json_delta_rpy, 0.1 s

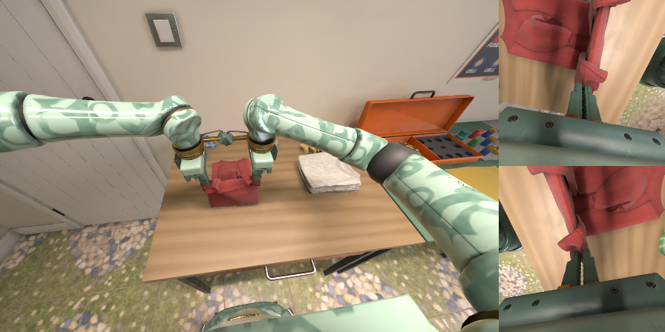R 470 -77 947, 0 5 -100, 100 0 0, 6. L 469 79 952, 1 -6 -100, -100 0 -1, 3. Base. Head -8 48. Camera 153 -11 1348, 66 -9 -74, -14 -99 0

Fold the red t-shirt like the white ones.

{"left": {"position": {"x": -0.1, "y": 0.0, "z": -0.3}, "grip": 0.05}, "base": {"forward": 10.0, "left": 0.0, "turn_left": 0.0}}
